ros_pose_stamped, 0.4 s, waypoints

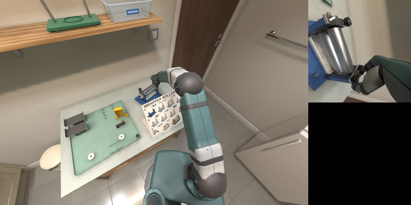R 721 311 160, 48 -25 -84, 47 88 0, 9, tips 15 30 124, 15 64 125, 6 44 73. Base. Camera 13 189 803, 59 13 -80, 21 -98 0
pose: {position: {x: 0.7210, y: 0.3112, z: 0.1598}, orientation: {x: 0.231, y: 0.931, z: -0.069, w: 0.274}}
gripper: {position: 0.0089}
thumb: {thumb_x: 0.0152, thumb_y: 0.0298, thumb_z: 0.1242}
index: {index_x: 0.0151, index_y: 0.0638, index_z: 0.1255}
middle: {middle_x: 0.0061, middle_y: 0.0436, middle_z: 0.0726}
base: {forward: 0.0000, left: 0.0000, turn_left: 0.000}

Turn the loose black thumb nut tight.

pose: {position: {x: 0.7215, y: 0.3111, z: 0.1607}, orientation: {x: 0.278, y: 0.933, z: -0.066, w: 0.220}}
gripper: {position: 0.0000}
thumb: {thumb_x: 0.0177, thumb_y: 0.0568, thumb_z: 0.1136}
index: {index_x: 0.0201, index_y: 0.0353, index_z: 0.1133}
middle: {middle_x: 0.0062, middle_y: 0.0437, middle_z: 0.0686}
base: {forward: 0.0001, left: 0.0000, turn_left: 0.000}
